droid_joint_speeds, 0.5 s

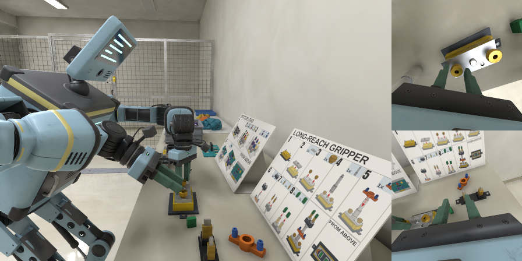R joints 146 65 -117 136 -143 62 84, 544 -257 160, 82 7 -57, 8 -100 -1, 36. L joints 121 4 -88 77 -92 92 -136, 529 -37 73, -1 0 -100, -49 -87 0, 36. Torso joints 327. Base. Camera 632 -780 407, -8 98 -20, 100 8 1

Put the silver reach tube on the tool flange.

[0.00, 0.00, 0.00, 0.00, 0.00, 0.00, 0.00, 0.67, 0.07, 0.00, 0.05, -0.01, 0.05, 0.07, 0.00, 0.67, 0.000, 0.000, 0.000, 0.000]
